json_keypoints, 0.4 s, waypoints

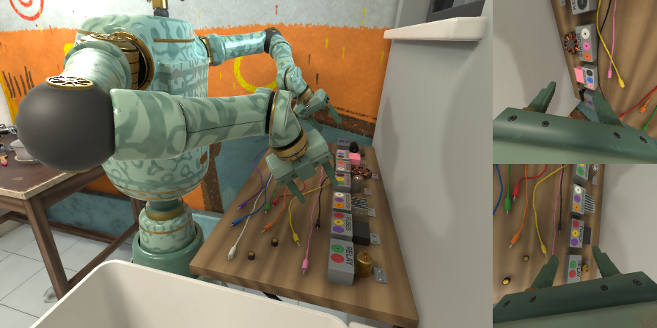R 472 -216 147, 44 35 -82, 83 20 53, 64. L 521 239 161, 67 18 -72, -70 47 -54, 70. Base. Camera 431 -759 433, -18 90 -40, 98 19 0
{"right": {"points": [418.8, -258.0, 246.0, 437.1, -223.9, 124.8, 506.8, -207.1, 169.4]}, "left": {"points": [440.6, 217.6, 247.2, 490.0, 259.6, 136.7, 552.9, 217.7, 185.6]}, "base": [0.0, 0.0, 0.000]}

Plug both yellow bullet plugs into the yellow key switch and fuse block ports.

{"right": {"points": [410.2, -182.8, 221.4, 437.7, -202.8, 104.7, 471.8, -191.3, 117.0]}, "left": {"points": [471.4, 192.8, 211.4, 497.2, 257.2, 111.8, 531.6, 250.1, 122.9]}, "base": [0.3, 0.0, 0.000]}
